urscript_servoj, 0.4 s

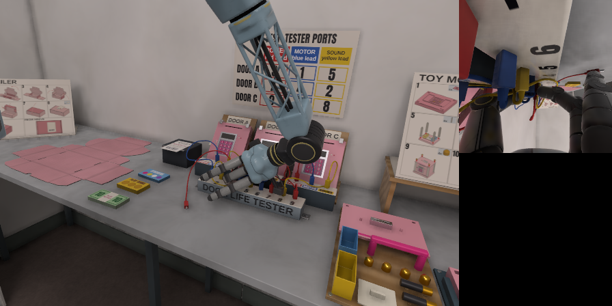R joints -40 71 -20 83 -99 -74 -61, 596 514 60, -44 66 -61, -83 -55 1, 5, tips 0 -15 157, 30 105 173, 0 13 160, -30 95 176. Torso joints 591. Base. Camera 375 -188 402, 27 90 -34, 96 -27 5
servoj([-0.6985, 1.2374, -0.3512, 1.4482, -1.7308, -1.2932, -1.0665])
rq_move(247)
set_thumb([0.000, -0.015, 0.157])
set_index([0.030, 0.105, 0.173])
set_middle([0.000, 0.013, 0.160])
set_ring([-0.030, 0.095, 0.176])
set_torso([0.591])
set_base([0.000, 0.000, 0.0000])

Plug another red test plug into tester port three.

servoj([-0.6932, 1.2120, -0.3215, 1.5496, -1.6054, -1.2023, -1.0834])
rq_move(255)
set_thumb([0.000, 0.000, 0.149])
set_index([0.030, 0.107, 0.171])
set_middle([0.000, -0.014, 0.143])
set_ring([-0.030, 0.094, 0.176])
set_torso([0.590])
set_base([0.000, 0.000, 0.0003])
